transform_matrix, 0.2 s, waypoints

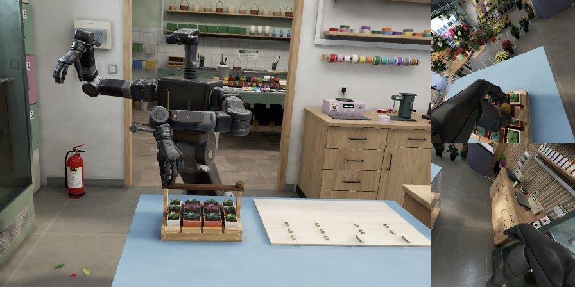R 326 -439 446, 0 0 -100, 100 0 0, 96, tips 15 -12 123, 21 106 124, 4 106 125, -13 107 122, -28 104 102. L 566 263 181, 1 0 -100, -49 -87 0, 22, tips 16 -28 125, 24 -64 126, 6 -65 126, -10 -40 66, -22 -39 59. Base. Camera 1631 989 657, -86 -44 -26, -46 88 5
right matrix: 0.002 1.000 0.001 0.326 1.000 -0.002 0.000 -0.439 0.000 0.001 -1.000 0.446; gripper: 0.096; thumb: 0.015 -0.012 0.123; index: 0.021 0.106 0.124; middle: 0.004 0.106 0.125; ring: -0.013 0.107 0.122; little: -0.028 0.104 0.102
left matrix: 0.870 -0.493 0.008 0.566 -0.493 -0.870 -0.003 0.263 0.008 -0.002 -1.000 0.181; gripper: 0.022; thumb: 0.016 -0.028 0.125; index: 0.024 -0.064 0.126; middle: 0.006 -0.065 0.126; ring: -0.010 -0.040 0.066; little: -0.022 -0.039 0.059
base: 0.000 0.000 0.000

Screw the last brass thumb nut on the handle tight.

right matrix: 0.002 1.000 0.001 0.327 1.000 -0.002 0.001 -0.439 0.001 0.001 -1.000 0.445
left matrix: 0.838 -0.545 0.007 0.566 -0.545 -0.838 -0.002 0.262 0.007 -0.002 -1.000 0.180; gripper: 0.006; thumb: 0.016 -0.038 0.122; index: 0.023 -0.061 0.125; middle: 0.006 -0.061 0.124; ring: -0.010 -0.040 0.064; little: -0.021 -0.039 0.057
